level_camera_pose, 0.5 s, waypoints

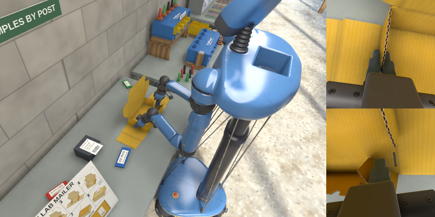R 61 1162 1193, -17 96 -22, 41 27 87, 0. L -79 1185 1013, -48 85 23, 43 0 90, 6. Base. Camera 1207, 7 70 71, 100 -9 0
R515791548483596478541527587000 L480796503452585523543500590006 B500500500

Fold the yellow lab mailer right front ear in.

R517791544485597480542525587000 L480798503451584524544500590000
